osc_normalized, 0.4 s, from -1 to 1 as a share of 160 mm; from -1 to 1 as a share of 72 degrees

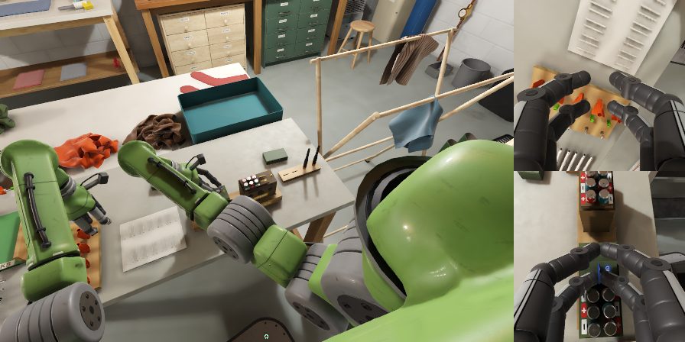R 522 -157 995, -16 -59 -79, -98 18 5, 0, tips 18 -5 146, 18 8 146, -18 7 147, -18 -8 146. L 587 163 1019, 0 0 -100, -98 -18 0, 19, tips 18 18 146, 18 -17 146, -18 -18 147, -18 17 147. Base. Camera 98 -40 1620, 52 -34 -78, -54 -84 0

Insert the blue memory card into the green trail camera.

[-0.002, -0.002, -0.002, 0.000, 0.000, 0.000, 0.87, 0.000, -0.073, 0.007, 0.000, 0.060, 0.012, 0.000, 0.074, 0.011, 0.000, -0.062, 0.013, 0.000, 0.000, 0.000, 0.000, 0.000, 0.000, 0.69, 0.000, 0.000, 0.000, 0.000, 0.000, 0.000, 0.000, 0.000, 0.000, 0.000, 0.000, 0.000, 0.000, 0.000, 0.000]
